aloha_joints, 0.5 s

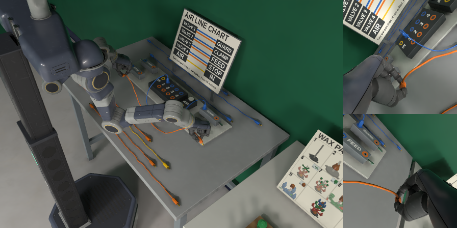R joints -9 17 62 110 10 -85 -55, 402 -436 1009, 3 -19 -98, 100 -4 3, 1, tips 12 36 122, 17 59 124, 7 45 63, -10 43 55, -22 42 51. L joints -36 -4 11 123 -18 -89 9, 382 136 1006, -3 20 -98, -99 13 5, 2, tips 15 -35 123, 16 -60 124, 7 -45 62, -11 -43 55, -22 -42 50. Torso joints 731. Base. Camera -221 -1030 1980, 45 56 -70, 79 -61 1
[-0.622, -0.061, 0.191, 2.145, -0.316, -1.546, 0.155, 0.02, 0.015, -0.035, 0.123, 0.016, -0.060, 0.124, 0.007, -0.045, 0.062, -0.011, -0.043, 0.055, -0.022, -0.042, 0.050, -0.166, 0.289, 1.090, 1.912, 0.178, -1.491, -0.963, 0.01, 0.012, 0.036, 0.122, 0.017, 0.059, 0.124, 0.007, 0.045, 0.063, -0.010, 0.043, 0.055, -0.022, 0.042, 0.051, 0.731, 0.000, 0.000, 0.000]

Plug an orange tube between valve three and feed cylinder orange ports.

[-0.522, 0.104, 0.292, 2.014, 0.078, -1.505, 0.109, 0.00, 0.017, -0.049, 0.118, 0.018, -0.047, 0.119, 0.007, -0.045, 0.062, -0.011, -0.044, 0.055, -0.022, -0.041, 0.051, -0.153, 0.480, 1.113, 1.751, 0.242, -1.606, -0.823, 0.00, 0.019, 0.048, 0.119, 0.018, 0.048, 0.120, 0.007, 0.045, 0.062, -0.010, 0.043, 0.055, -0.022, 0.042, 0.050, 0.731, 0.000, 0.000, 0.000]
